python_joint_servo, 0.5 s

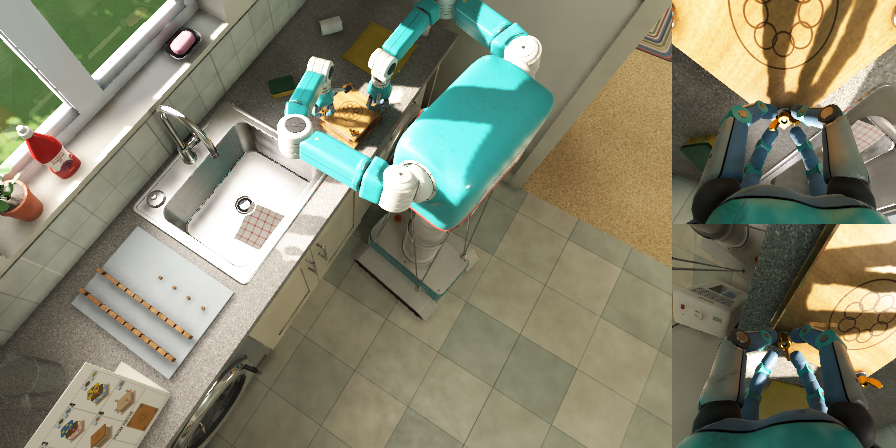R joints 83 32 -84 108 84 -79 103, 368 -53 91, 1 0 -100, 98 -18 1, 24, tips 0 -19 123, 19 0 123, 0 19 122, -19 0 123. L joints 84 32 -85 82 -89 76 -111, 495 93 91, 1 -1 -100, -100 -6 -1, 25, tips 0 20 123, 19 0 123, 0 -19 123, -19 0 124. Torso joints 556. Base. Camera -202 727 1438, 26 -24 -93, -73 -68 -3
right.servo_j([1.455, 0.558, -1.466, 1.882, 1.458, -1.374, 1.795])
right.gripper.move(0.024)
right.move_thumb(0.000, -0.019, 0.123)
right.move_index(0.019, 0.000, 0.123)
right.move_middle(0.000, 0.019, 0.122)
right.move_ring(-0.019, 0.000, 0.123)
left.servo_j([1.473, 0.566, -1.483, 1.424, -1.560, 1.334, -1.937])
left.gripper.move(0.025)
left.move_thumb(0.000, 0.020, 0.123)
left.move_index(0.019, 0.000, 0.123)
left.move_middle(0.000, -0.019, 0.123)
left.move_ring(-0.019, 0.000, 0.124)
torso.move(0.556)
base.move(0.000, 0.000, 0.000)

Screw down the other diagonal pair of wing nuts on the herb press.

right.servo_j([1.509, 0.598, -1.418, 1.894, 1.533, -1.419, 1.534])
right.gripper.move(0.026)
right.move_middle(0.000, 0.020, 0.122)
right.move_ring(-0.020, 0.000, 0.123)
left.servo_j([1.524, 0.622, -1.453, 1.501, -1.516, 1.385, -1.630])
left.gripper.move(0.026)
left.move_index(0.020, 0.000, 0.123)
left.move_ring(-0.020, 0.000, 0.124)
